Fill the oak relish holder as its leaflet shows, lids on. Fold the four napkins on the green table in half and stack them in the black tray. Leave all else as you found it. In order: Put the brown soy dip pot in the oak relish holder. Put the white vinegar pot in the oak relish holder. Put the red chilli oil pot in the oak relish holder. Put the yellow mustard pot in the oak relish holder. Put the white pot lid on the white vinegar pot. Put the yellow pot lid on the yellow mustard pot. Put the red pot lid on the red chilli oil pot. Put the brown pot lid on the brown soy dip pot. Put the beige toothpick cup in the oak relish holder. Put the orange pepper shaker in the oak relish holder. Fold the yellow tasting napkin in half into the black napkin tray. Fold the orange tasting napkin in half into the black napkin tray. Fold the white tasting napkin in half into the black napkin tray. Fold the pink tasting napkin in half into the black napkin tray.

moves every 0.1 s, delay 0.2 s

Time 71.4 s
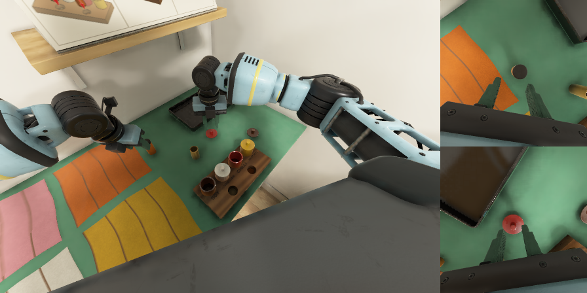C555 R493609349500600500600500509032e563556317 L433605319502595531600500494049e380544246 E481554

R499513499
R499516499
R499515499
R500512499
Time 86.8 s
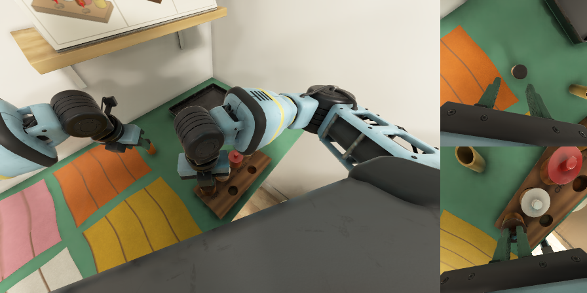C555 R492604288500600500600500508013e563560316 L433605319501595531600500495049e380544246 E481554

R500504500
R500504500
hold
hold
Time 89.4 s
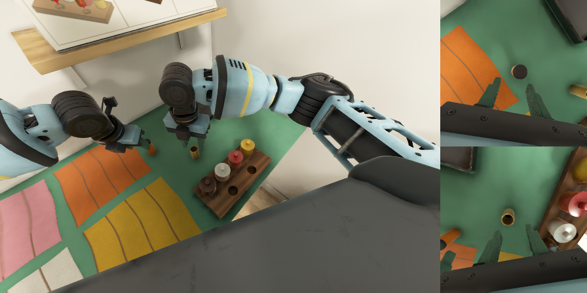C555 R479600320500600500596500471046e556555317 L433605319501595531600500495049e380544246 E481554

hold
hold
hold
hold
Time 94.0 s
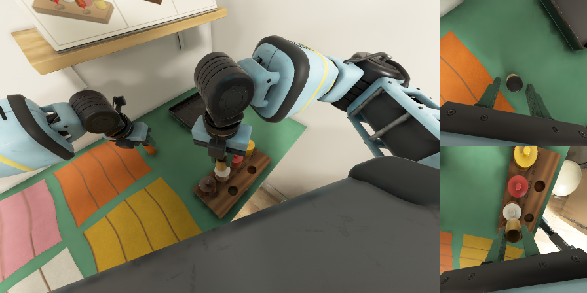C555 R505586292500600501596500471029e578545318 L435610325501595530600500494049e384547251 E481554

R507518493
R501516498
R500511499
R500505500
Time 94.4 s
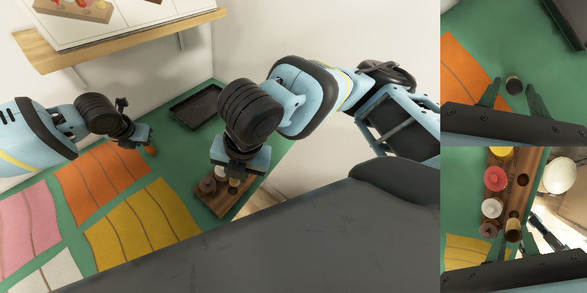C555 R511592286500600500596500471029e581549317 L435611326501595531600500494049e384548251 E481554

hold
hold
L500500500500500500494
hold
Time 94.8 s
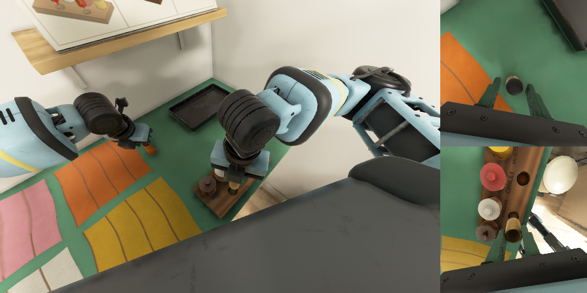C555 R511594286500600500596500471029e581550317 L435611326501595531600500494049e385548251 E481554

L500500500500500500494
L500500500500500500494
L500500500500500500494
L500500500500500500494
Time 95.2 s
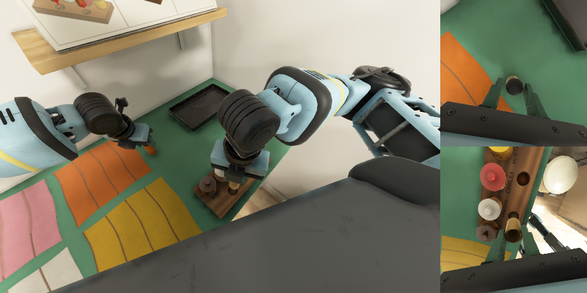C555 R511594286500600500596500471029e581550317 L435611326501595531600500494037e384548251 E481554

L500500500500500500494
L500500500500500500494
hold
hold
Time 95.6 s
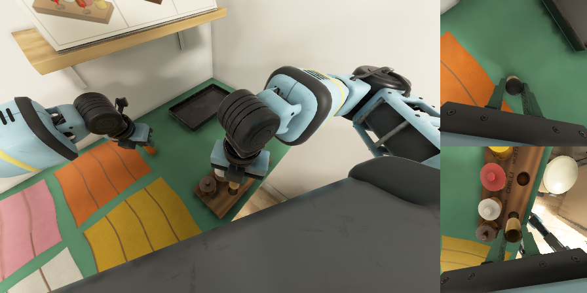C555 R511594286500600500596500471029e581550317 L435611326501595531600500494029e385548251 E481554

L500500500500500500494
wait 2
R500506500
R500512499
R500516499e502506499
R500517500
R501515500
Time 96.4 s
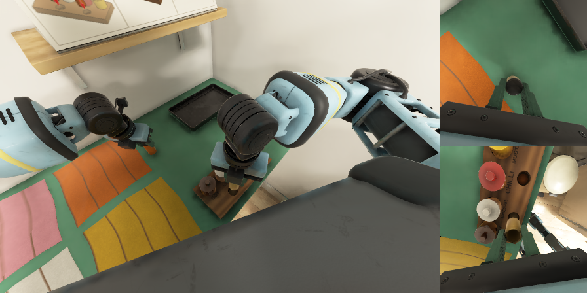C555 R511598286500600500596500471029e582552316 L435611326501595531600500494029e385548251 E481554

R501513500
R500510500
R500508500
R500506500
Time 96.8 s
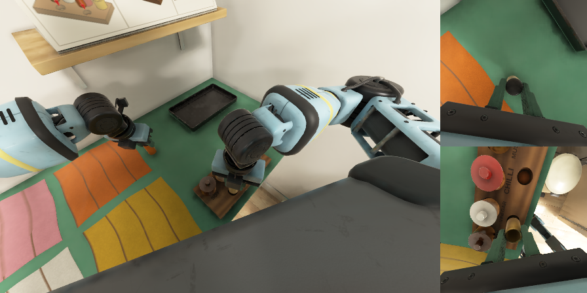C555 R511605286500600500596500471029e582556316 L435611326501595531600500494029e385548251 E481554

R500506500
R500507500
R500507500
R500506500
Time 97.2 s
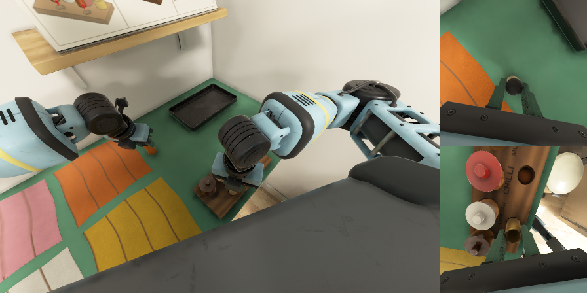C555 R511607286500600500596500471029e583557315 L435611326501595531600500494029e385548251 E481554

R500505500
R500503500
hold
hold
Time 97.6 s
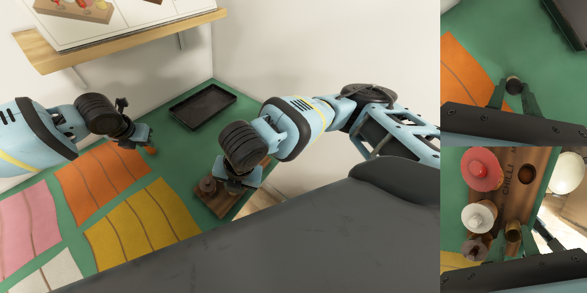C555 R511610286500600500596500471029e583559315 L435611326501595531600500494029e385548251 E481554

R500502500
R500503500
hold
hold
R500502500500500500514
R500501500
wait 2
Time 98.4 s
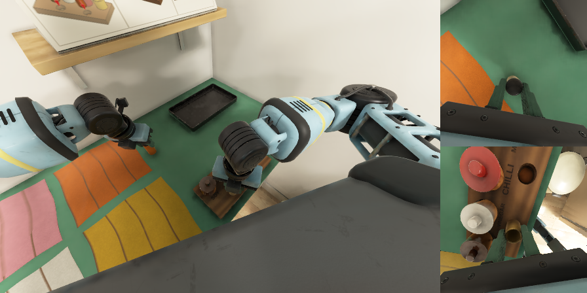C555 R511610286500600500596500471043e583559315 L435611326501595531600500494029e385548251 E481554

hold
hold
R500494500
R500487500
R500479500 L500496500
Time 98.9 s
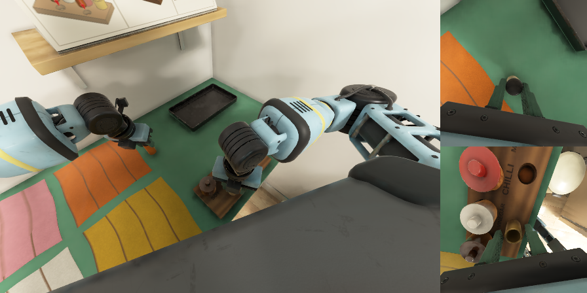C555 R511609286500600500596500471043e583558315 L435611326501595531600500494029e385548251 E481554

R501473501 L502491500
R506469504500502500500 L507486497500501500500
R514469508499504500500e516478499 L514484493500503500500
R525476515500506500500 L525483488500506500500
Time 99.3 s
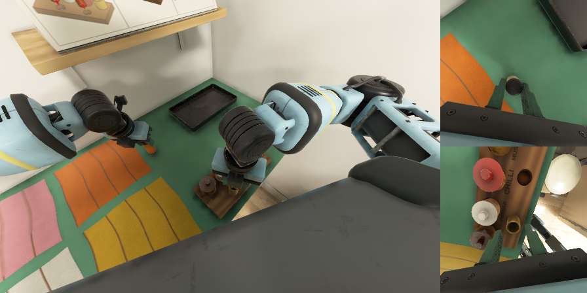C555 R513598287500600500595500470043e584552316 L437607325502595531600500494029e385546251 E481554

R534485521500507500500 L534483483500508500500e506490507
R539490523500508500500 L538483482500509500500e509488509
R541491524500509500500 L539484483500509500500
R539492525500510499500 L539484485500509500500
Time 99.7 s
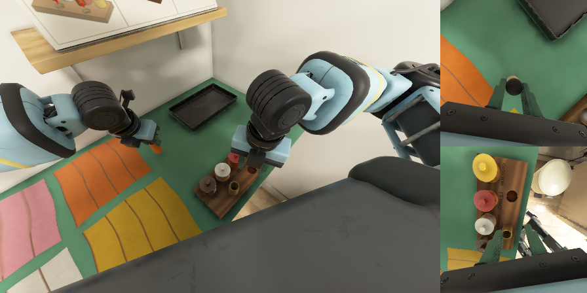C555 R529589296499600500591501458043e601546310 L452599318506595531598500481029e387542254 E481554

R536493527500510499500 L540484486499509500500
R530495533500509500500 L540484488499510500500
R524498539500508500500 L541484489500510500500e520490516
R519499543500507499500 L541484489500509500500e522489516
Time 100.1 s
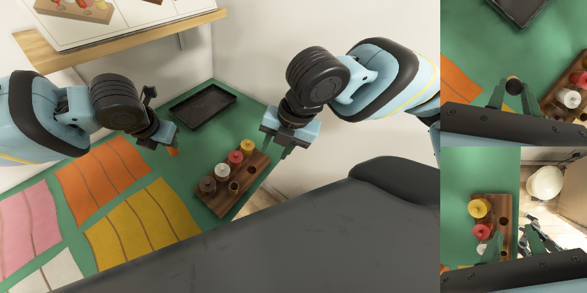C555 R543587310499600500584500446043e618544300 L470591312510595529594500467029e394539260 E481554

R517499545501507499500 L540485489500509500500e525490516
R515500544501508500500 L542489491500509500500e527492516
R514501541500507500500 L543494494500508500500e532495517
R512500534501505500500 L544498495500508499500e534497516
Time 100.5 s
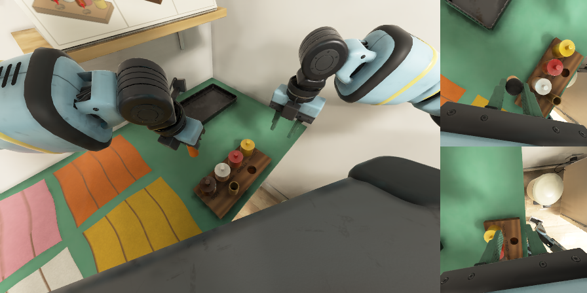C555 R551586329500600499577500436043e621544298 L488585308513595528589501454029e406534268 E481554

R509500526501504500500 L544500496500508499500
R505500518501503500500 L545501495500508500500
R503500511 L545501495500508500500
R501500505500501500500 L545500496500508500500
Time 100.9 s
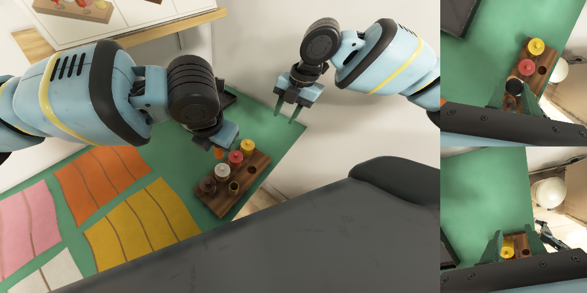C555 R555586339500600500574500432043e620544299 L506585306516595526584500445029e421534274 E481554

L543501496500507499500
R500500500 L538506496500506499500
L530511497501505500500e526503503
L518517499501503500500
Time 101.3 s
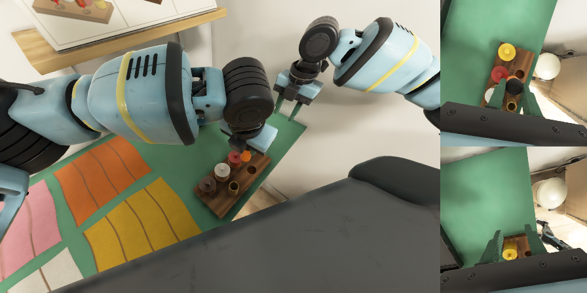C555 R555586340500600499573500432043e619544299 L524587304520595523577500437029e438535278 E481554

L506520500
L501517500
L500511500
L500505500
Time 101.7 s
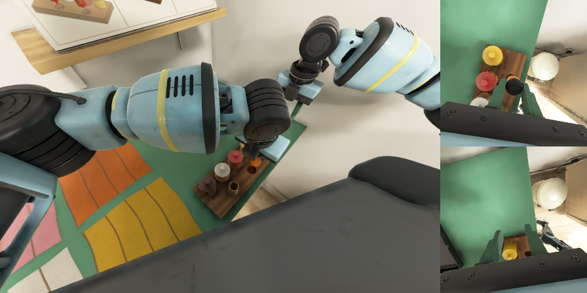C555 R555586340500600500573500432043e619544299 L529594304520595524576500435029e442539278 E481554

hold
hold
L499505500
L499510500
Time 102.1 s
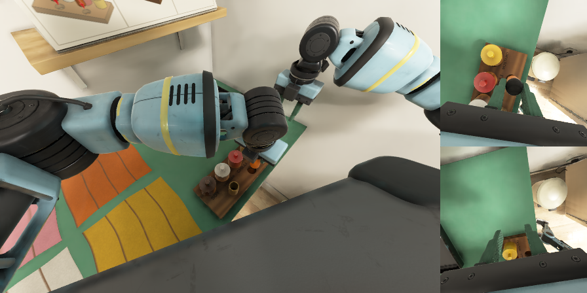C555 R555586340500600500573500432043e619544299 L529596304520595524576500435029e442539278 E481554

L499512501
L499512501
L499512500
L500510500
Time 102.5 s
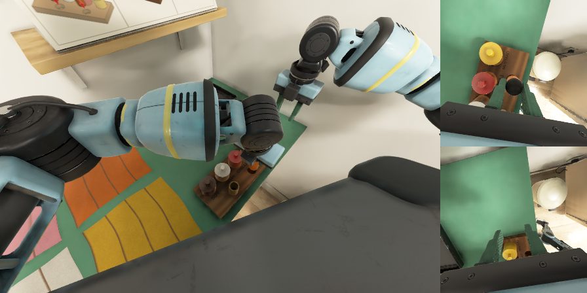C555 R555586340500600500573500432043e619544299 L529600304520595524576500435029e442542278 E481554

L500508500
L500507500
L500506500
L500506500
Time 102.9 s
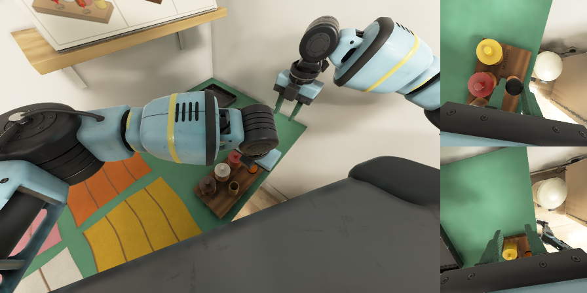C555 R555586340500600500573500432043e619544299 L529604304520595524576500434029e442545278 E481554

L500507500
L500507500
L500506500
L500505500e500499500
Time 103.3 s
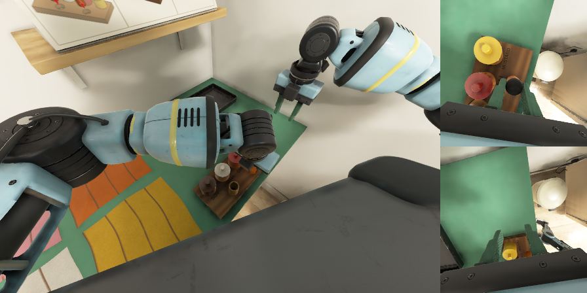C555 R555586340500600500573500432043e619544299 L529608304520595524576500434029e442546278 E481554

L500503500
hold
hold
L500502500499500500515
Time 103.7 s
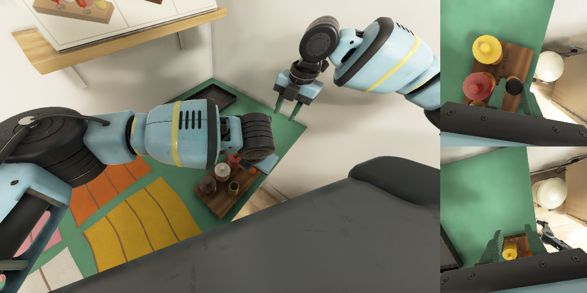C555 R555586340500600500573500432043e619544299 L529608304520595524576500435029e442546278 E481554

L500501500499500500511
hold
hold
hold
hold
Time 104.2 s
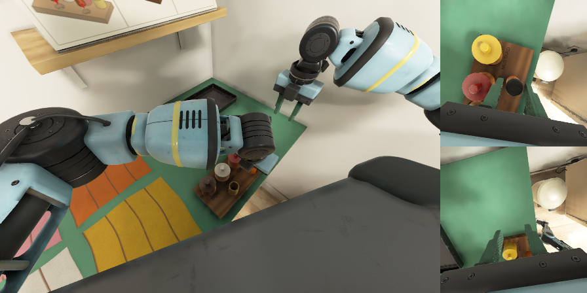C555 R555586340500600500573500432043e619544299 L529608304520595523576500434040e442546278 E481554

L500494500
L500487500
L500479500
L498473500500501500500
L490470499499502501500
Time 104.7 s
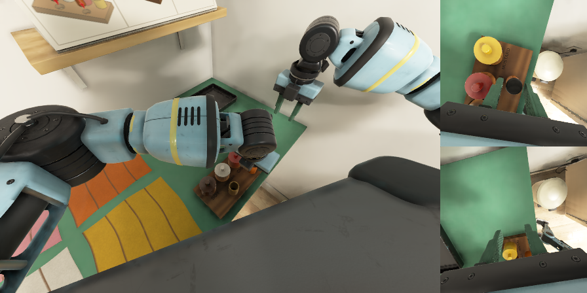C555 R555586340500600500573500432043e619544299 L529604304520595523576500435040e442544278 E481554

R499500499 L481473498498503502503
R495501496 L468482498497504503500e473485496
R490501493500501500500 L457490497496506504500
R483502489500503499500 L452494497495506505500
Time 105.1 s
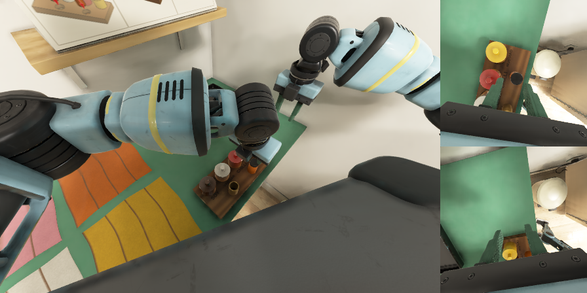C555 R555586340500600500573500432043e619544299 L523592303519596521573500432043e434537277 E481554

R477503484500504499500 L452497495495506505500
R471504479500504500500 L453499491496507505500
R466504476500505501500e484501512 L454501486496507505500
R464504475500505500500e479500514 L456503482496506505500e466497486
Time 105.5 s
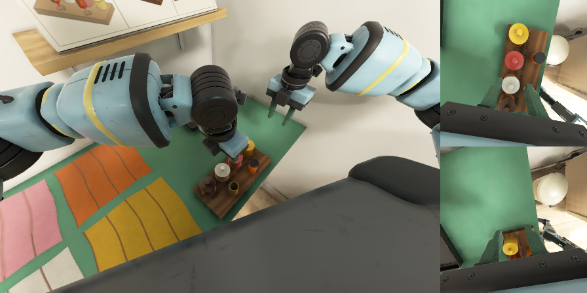C555 R544588333500600500569500428043e614546303 L499591301513598512565501424043e417536273 E481554

R465504475500505500500 L456504479496506505500e466497483
R465505475500505500500 L457505478497506504500e465498480
R465505475499505500500 L457506477497506504500
R465504475499505500500 L458505479497506505500
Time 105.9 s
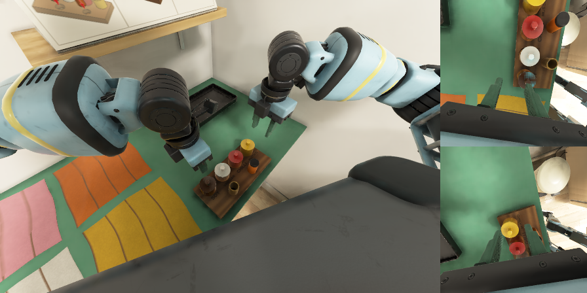C555 R529590322500600500563500422043e604546309 L480592292508600506558500418043e402535265 E481554

R466504475500505500500 L461505480497506505500
R466505476500505500500 L468504483497505504500
R468504478500505501500 L475503487498504503500
R474503482500504501500e474500507 L483502491498503502500
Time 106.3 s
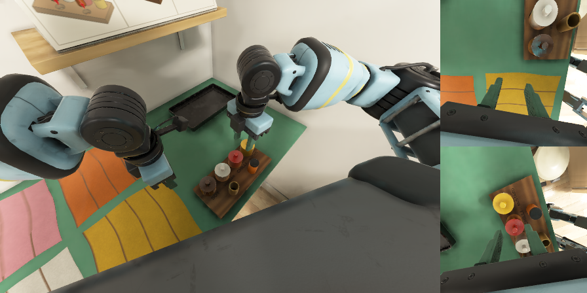C555 R513591311501600500557500418043e589548315 L463594283502600502550500413043e389536256 E481554

R480503485500503500500 L490501495e493498493
R486502490 L496500498e498496497
R492501495500501500500
R497501498
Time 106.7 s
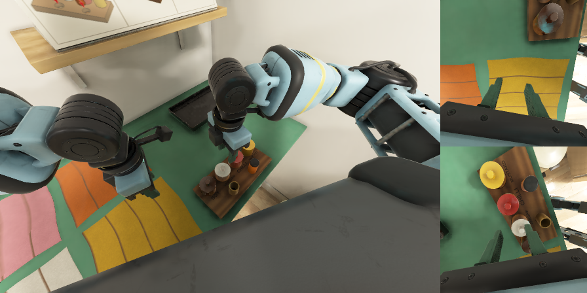C555 R504592304500600500553500415043e579548317 L457594280500600500548500412043e386535252 E481554

hold
hold
B499501501
B496504510
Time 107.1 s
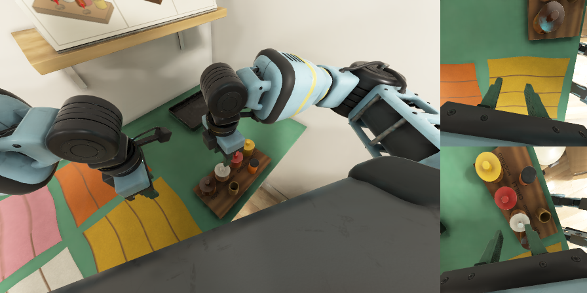C555 R503593303500600500552500415043e578548317 L457594280500600500548500412043e386536252 E481554

B490510526
R499499498 B482517543
R498499497500500500500 B477522555
B475524561
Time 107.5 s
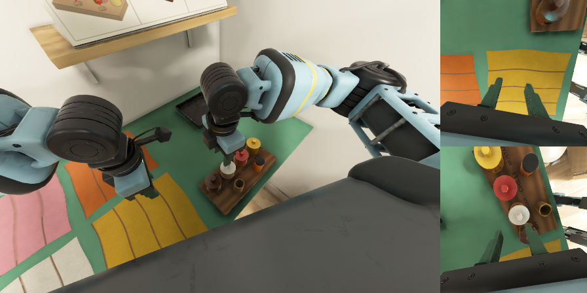C555 R503593303500600500552500415043e577548317 L457594280500600499548500412043e385535251 E481554

B475523559
R501500501 B479520551
B485514537
B492507519
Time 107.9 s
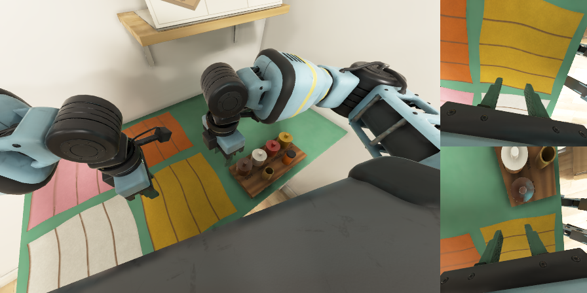C555 R503593303500600500552500415043e578548318 L457594281500600500548500412043e386536253 E481554

hold
hold
hold
hold
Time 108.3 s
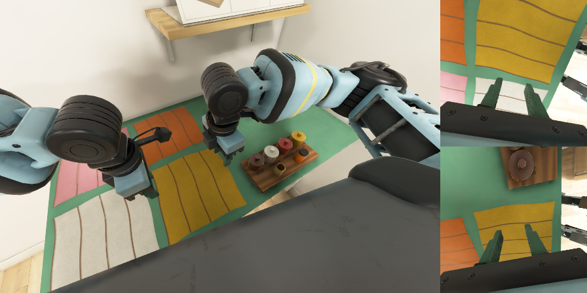C555 R503593303500600500552500415043e578548317 L457594280500600500548500412043e385536252 E481554

hold
hold
hold
R501506500 L500506500
R501513500 L500513499
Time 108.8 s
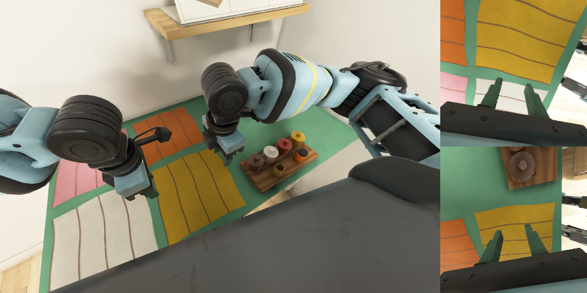C555 R503593303500600500552500415043e578548317 L457594280500600500548500412043e385536252 E481554

R502520500500501500500 L500521498
R503527500 L500528498500501500500
R503533500500501500500 L500534498
R503536500500502500500 L500537498
